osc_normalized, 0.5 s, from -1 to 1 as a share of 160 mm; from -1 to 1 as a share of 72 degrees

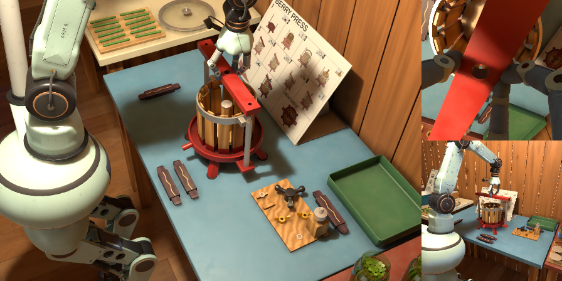R 425 -87 294, -3 4 -100, 100 -7 -4, 28, tips 0 -39 146, 13 11 141, 3 10 145. Base. Camera -53 -998 1136, 28 62 -73, 91 -42 -1

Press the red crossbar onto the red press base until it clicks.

[-0.002, 0.002, 0.046, 0.000, 0.000, 0.000, 0.82, 0.000, 0.000, 0.000, 0.000, 0.000, 0.000, 0.000, 0.000, 0.000, 0.000, 0.000, 0.000]
